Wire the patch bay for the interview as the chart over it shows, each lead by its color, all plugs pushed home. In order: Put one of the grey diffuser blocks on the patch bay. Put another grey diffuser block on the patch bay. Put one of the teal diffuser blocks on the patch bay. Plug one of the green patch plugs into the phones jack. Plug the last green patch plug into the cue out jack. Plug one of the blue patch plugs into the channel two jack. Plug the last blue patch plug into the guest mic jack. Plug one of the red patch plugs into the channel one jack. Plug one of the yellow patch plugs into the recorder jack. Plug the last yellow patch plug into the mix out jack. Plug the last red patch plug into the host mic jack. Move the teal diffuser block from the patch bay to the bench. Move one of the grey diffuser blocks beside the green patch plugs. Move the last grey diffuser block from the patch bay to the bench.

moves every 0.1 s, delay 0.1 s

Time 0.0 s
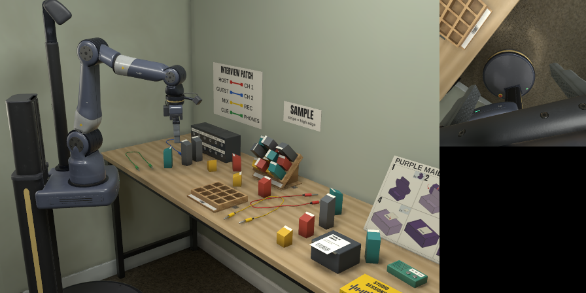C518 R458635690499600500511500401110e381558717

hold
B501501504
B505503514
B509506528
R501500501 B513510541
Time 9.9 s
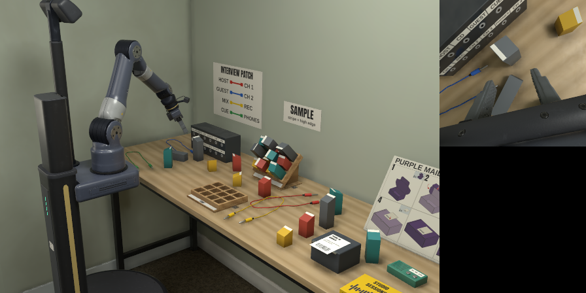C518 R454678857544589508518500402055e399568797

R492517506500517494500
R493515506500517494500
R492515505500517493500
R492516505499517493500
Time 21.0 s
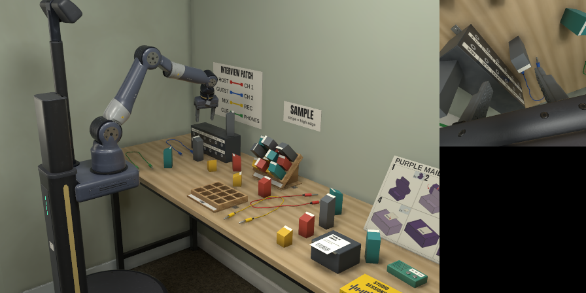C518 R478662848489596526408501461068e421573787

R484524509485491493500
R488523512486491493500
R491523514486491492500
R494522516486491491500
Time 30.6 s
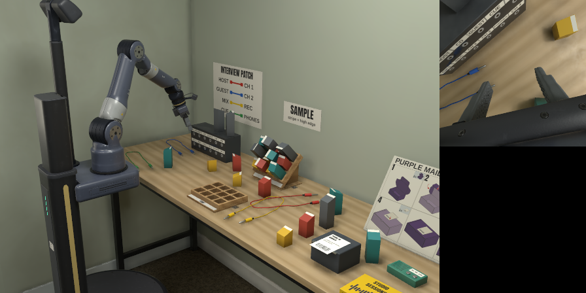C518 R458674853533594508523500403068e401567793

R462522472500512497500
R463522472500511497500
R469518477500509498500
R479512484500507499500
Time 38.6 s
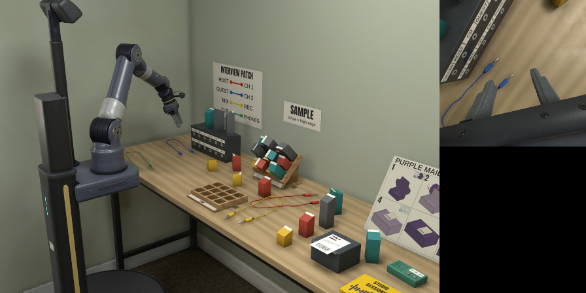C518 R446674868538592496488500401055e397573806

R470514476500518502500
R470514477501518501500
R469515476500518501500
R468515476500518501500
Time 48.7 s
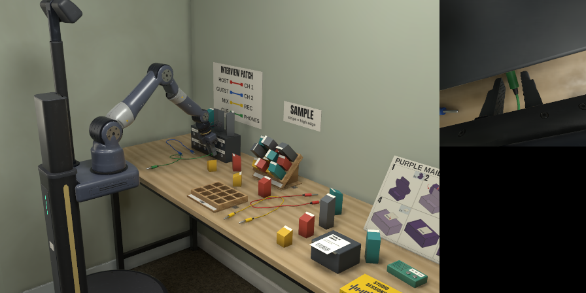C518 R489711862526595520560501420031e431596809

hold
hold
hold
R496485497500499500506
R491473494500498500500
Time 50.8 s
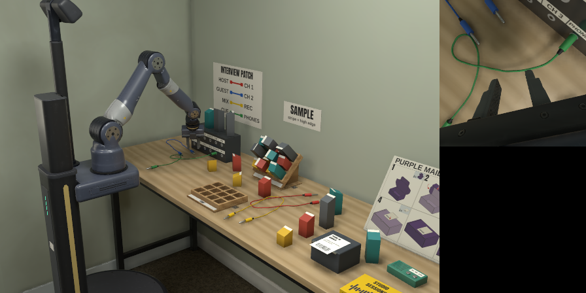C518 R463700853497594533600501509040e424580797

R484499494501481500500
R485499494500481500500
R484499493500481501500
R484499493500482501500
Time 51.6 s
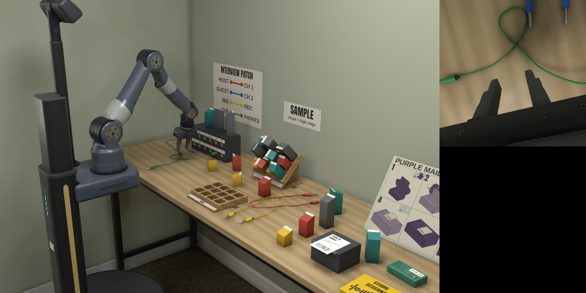C518 R450699848479594527581501559040e422579797

R484499493500481500500
R485499493500482500500
R485500493500481500500
R485500493501481500500
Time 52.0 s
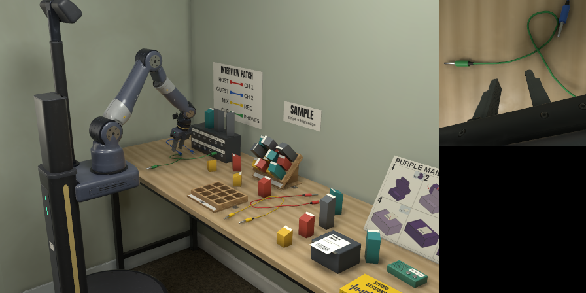C518 R442699845472594519557501582040e420578798

R485499492500481501500
R485499492500482500500
R485499493500482500500
R486499492500482500500
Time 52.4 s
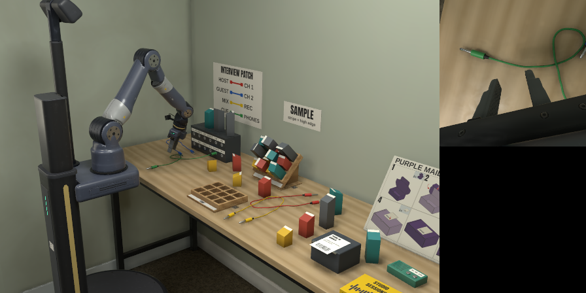C518 R436699842467594510531500595040e418578799

R486499492500481500500
R485499492500481500500
R485499493501481500500
R485499493500481500500
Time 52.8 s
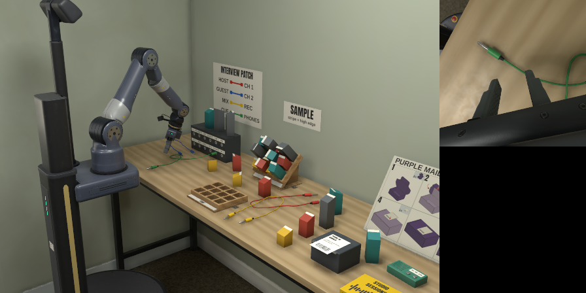C518 R429699839466594501503500600040e415577800

R486499492500481501500
R486499492500481501500
R486499492500481500500
R486499493500482500500
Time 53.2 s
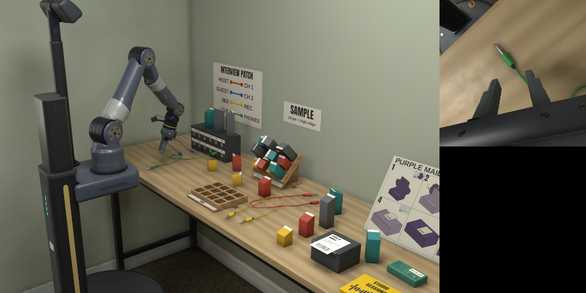C518 R423699836466594491473500596040e412576802

R487499492500482500500
R487501493500482500500
R490507494501486500500
R494512496500492500500
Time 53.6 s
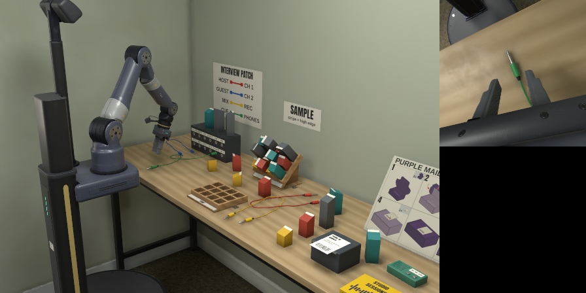C518 R417699833470594482448500585040e408575803

R498509498
hold
R500500499501500500500
hold
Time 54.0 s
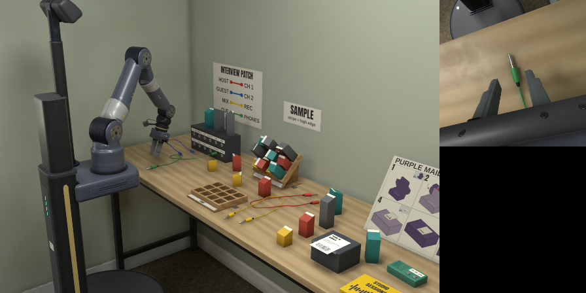C518 R416702832472594479441500581040e408577806

hold
R500510499500501500500
R500521499
R500527499500501500500
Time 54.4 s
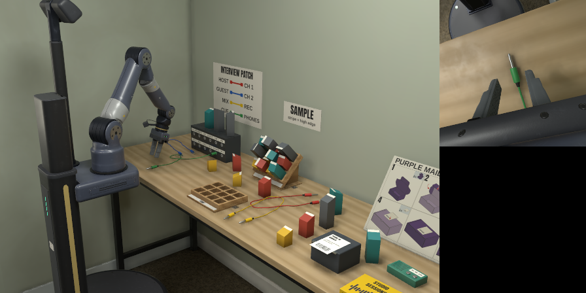C518 R416704832471594480442500581040e409578806

R500528499500501499500
R500523499500501499500
R500515499
R500507499
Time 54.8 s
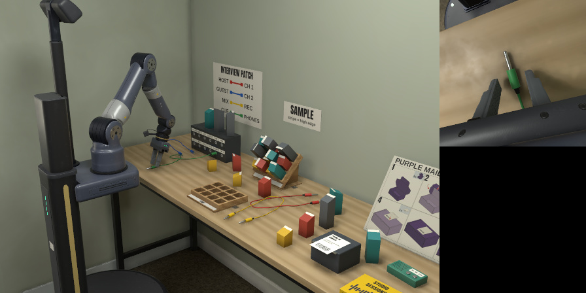C518 R416716832472594480443500582040e413585813

R500502499
hold
hold
R500499499500500500460
hold
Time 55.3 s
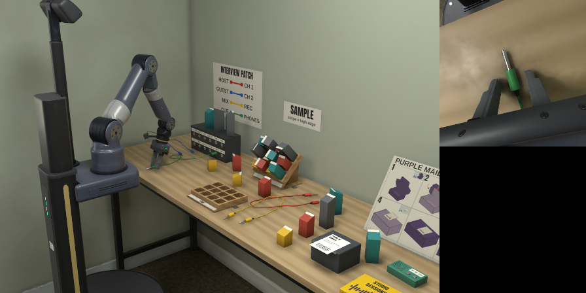C518 R416718832472594480443500582040e413586814

hold
hold
hold
hold
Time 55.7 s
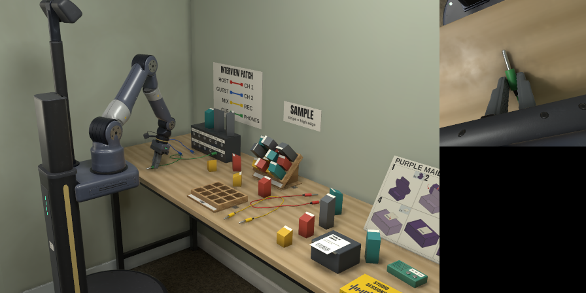C518 R416718832472594480443500582014e413586814

hold
hold
R500485499
R501471500500502500500
R505469501500509500500
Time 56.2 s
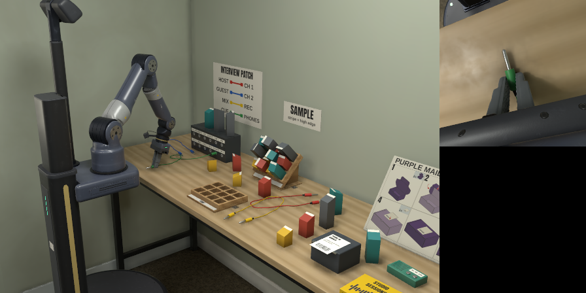C518 R416715832472594480443500582013e412584813

R509474503500515500500
R511483504500518501500
R512491504500519501500
R512495505500519500500
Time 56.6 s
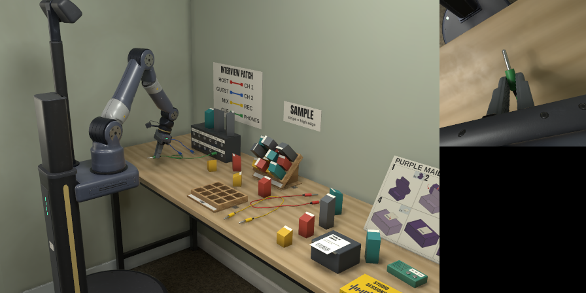C518 R419704834468594486460500592013e412578805

R512496505500519499500
R512496505500519500500
R512496504501518500500
R512496504500519500500
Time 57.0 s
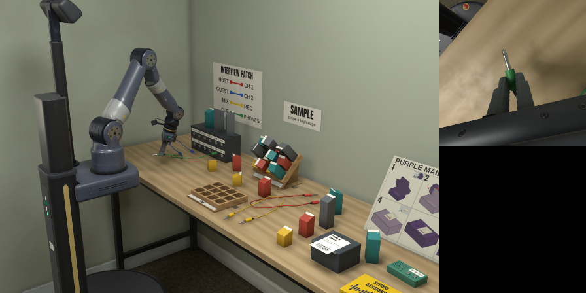C518 R425703836466594496489500599013e415578802

R511496504500519500500
R512496505500519500500
R512495505500519500500
R513495504500519499500
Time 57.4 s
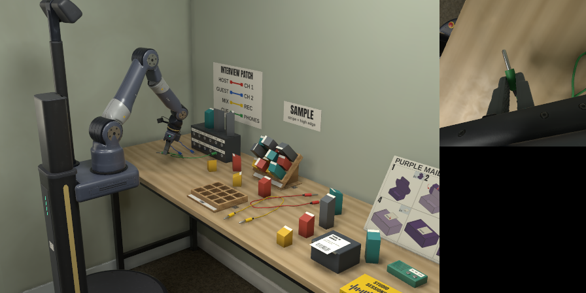C518 R430701839466594506518501598013e417577800

R513496504500518499500
R512496504500518500500
R513496504501519500500
R513496504501519500500
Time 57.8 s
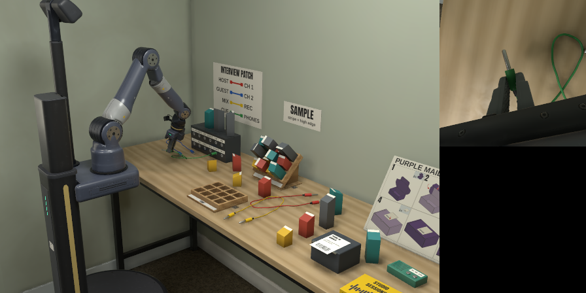C518 R435699841469594515545501589013e418576797

R513496504500519500500
R513495504500519500500
R513495504500519500500
R513496504500519500500
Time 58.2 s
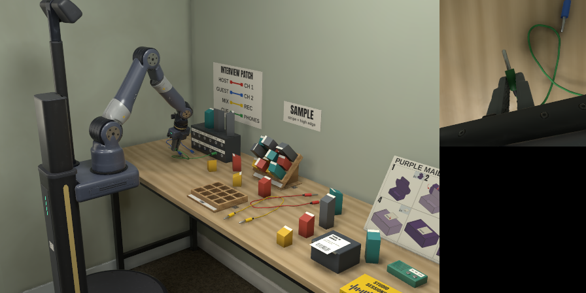C518 R441698843475594523569500572013e418575795

R513496504500518499500
R514496504500519499500
R514496503500519500500
R513496503500519500500
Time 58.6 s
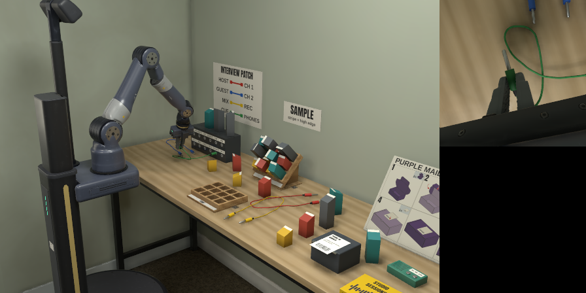C518 R447696845483594529587500549013e418575794

R513495504500519500500
R513495504500519500500
R514495503500519500500
R514496503500518500500
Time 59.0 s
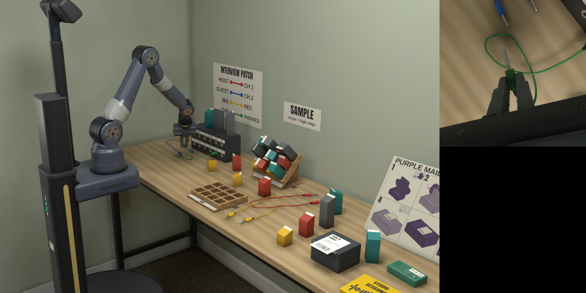C518 R453695847491594532597501525013e418574793

R513496503500518499500
R513496503500519499500
R513495502501519500500
R513496502501519500500
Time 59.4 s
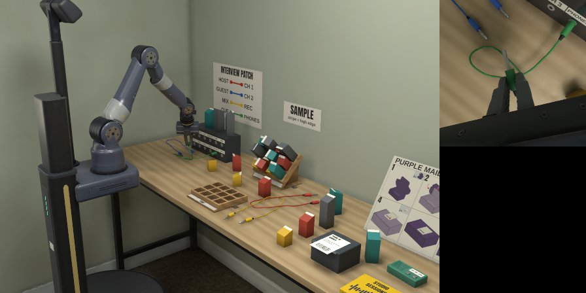C518 R460693849502594533600500493013e417574793

R513496502500518500500
R513496503500518500500
R513496503500519500500
R513495502500519500500
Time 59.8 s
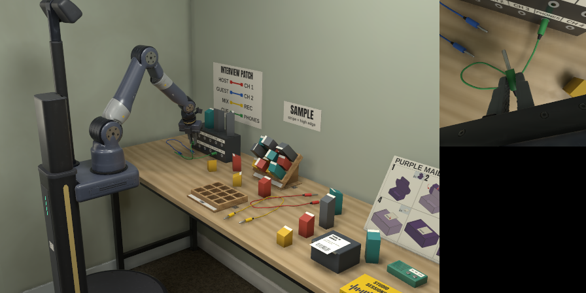C518 R465692850510594532595500468013e417574793

R513495502500519500500
R513496502500519500500
R513496502500519500500
R513496501500519500500
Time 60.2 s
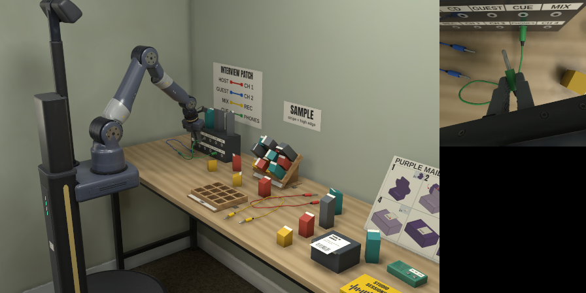C518 R472690852520594527580500439013e417574795

R513497502500518500500
R513501505500512500500
R513504507500507500500
R509504505
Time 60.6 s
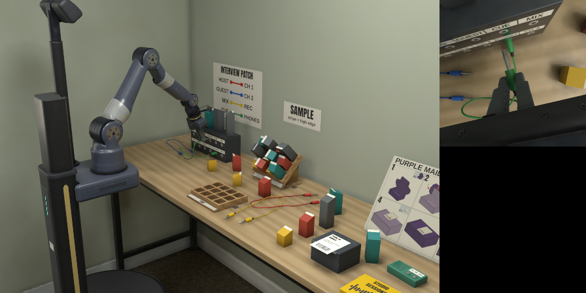C518 R478689853526594521562500422013e418577798

hold
hold
hold
R502509501
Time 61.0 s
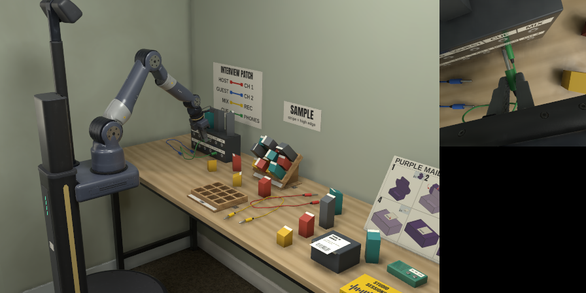C518 R480690855527594520560500420013e420578799

R505518503
R509515505
R510507507
R510503507
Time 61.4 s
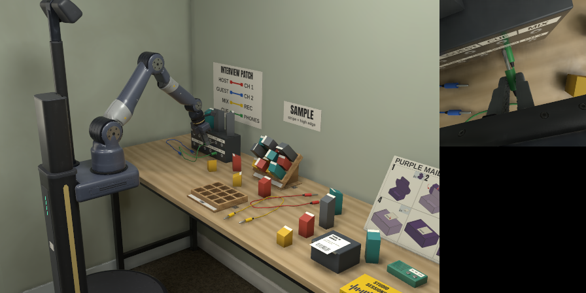C518 R482696856527594520560500420013e423582802

R508500505
R504499502
R501499500501500499500
hold
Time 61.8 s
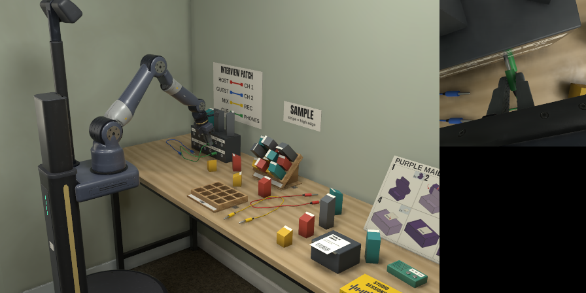C518 R486697859526594520560500420013e425585803

hold
R504499503
R508499506
R511499507
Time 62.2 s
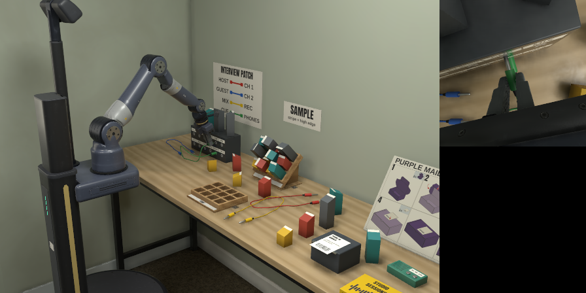C518 R486697859527594520560500420013e425586804

R511499507
R512499508
R513498509
hold
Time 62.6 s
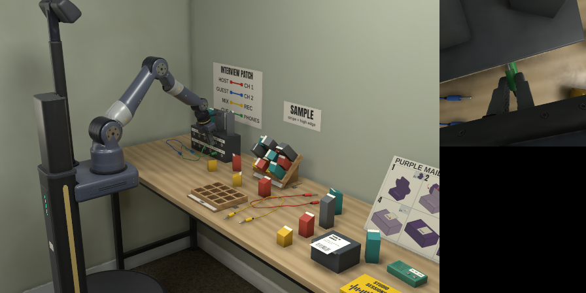C518 R489697861525595519560500420013e427588805

hold
R502498500
R499498498
R498498498
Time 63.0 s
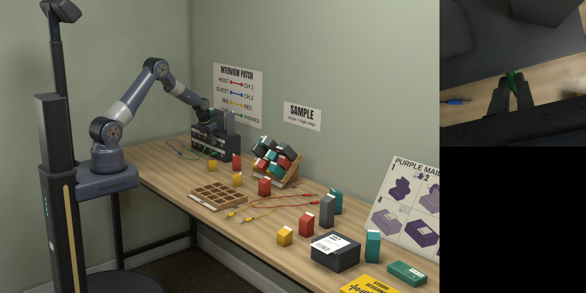C518 R490697862526595519560500420013e427589805

hold
hold
R499498498500500500521
hold
